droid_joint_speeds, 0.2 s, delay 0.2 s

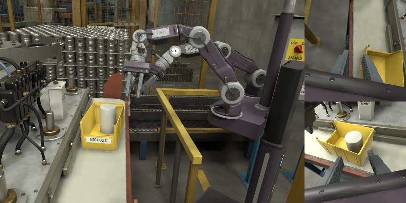R joints -51 53 49 34 30 -46, 444 404 1086, 26 76 -59, 96 -29 4, 60. L joints 32 31 73 -37 79 101, 343 547 1106, -31 49 -81, 83 56 2, 34. Torso joints 654. Camera -299 1252 1450, 57 -74 -36, -78 -62 6

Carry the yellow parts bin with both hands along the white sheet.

done
